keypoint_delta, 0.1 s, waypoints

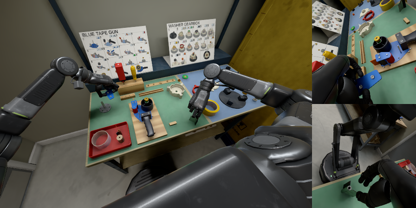R 223 486 325, 0 100 0, -51 0 -86, 17, tips 15 31 125, 24 63 125, 6 63 125, -10 41 66, -21 39 60. L -250 422 407, 0 100 0, -84 0 -55, 18, tips 16 -24 107, 17 -68 108, 6 -45 65, -10 -42 58, -22 -41 53. Base. Head -22 51. Camera 578, 0 78 63, 100 0 0

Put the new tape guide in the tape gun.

R500500500497500497501501504t500500500i501499500m500500500r500500500l500500500 L500500500513500508488500492t500498499i501505498m500500500r500500500l500500500 B500500500
